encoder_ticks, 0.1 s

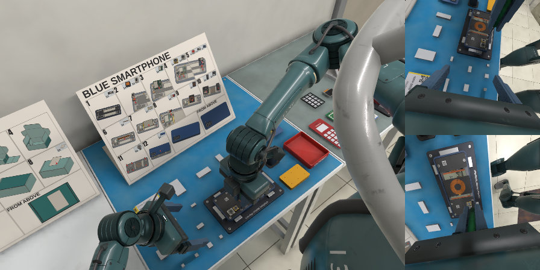R joints 87 38 -107 124 -104 76 10, 337 -117 884, 1 0 -100, -98 21 -1, 12. L joints 50 33 -69 98 89 -65 -53, 402 8 866, -16 -62 -76, -97 25 0, 100. Torso joints 418. Base. Camera 151 191 1525, 46 -48 -75, -77 -64 -7
3033,2480,826,3456,868,2908,2161,12,2622,2427,1265,3165,3057,1309,1448,100,418,0,0,2048

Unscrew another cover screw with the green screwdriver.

3029,2480,827,3454,864,2908,2183,0,2622,2427,1265,3165,3057,1309,1448,100,418,0,0,2048
